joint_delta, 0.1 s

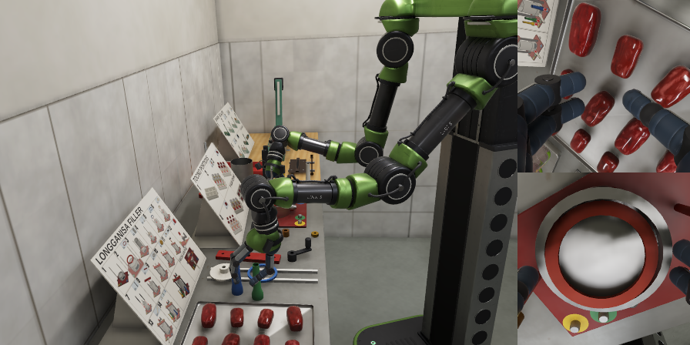R joints 30 5 99 39 -93 108, 487 -371 881, 0 0 -100, -66 -76 0, 106, tips 0 -62 145, 12 61 147, -12 61 147. L joints 0 37 62 0 -111 0, 726 221 937, 48 0 -88, -88 0 -48, 29, tips 0 24 146, 12 -22 147, -12 -22 147. Torso joints 687. Base. Camera 871 1117 1567, -20 -91 -36, -97 23 -5

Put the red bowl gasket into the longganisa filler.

R504512488514462457477t500511500i500490500m500488500 L500500500500500500500t500500500i500500500m500500500 B500500500
